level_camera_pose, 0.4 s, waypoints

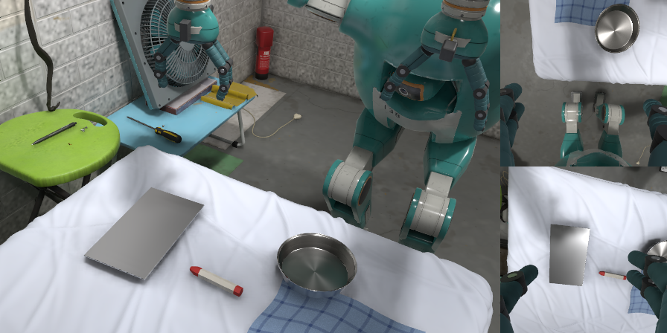R -80 421 831, 0 100 0, 97 0 -23, 97, tips 0 -59 145, 12 55 146, -12 55 146. L 312 365 696, 0 100 0, -88 0 48, 126, tips 0 75 145, 12 -74 147, -12 -74 147. Camera 718, 4 59 81, 100 -6 0
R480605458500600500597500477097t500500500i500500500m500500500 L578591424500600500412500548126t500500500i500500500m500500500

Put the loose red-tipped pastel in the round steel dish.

R484615444500600500600500507067t500512500i500479489m500479489
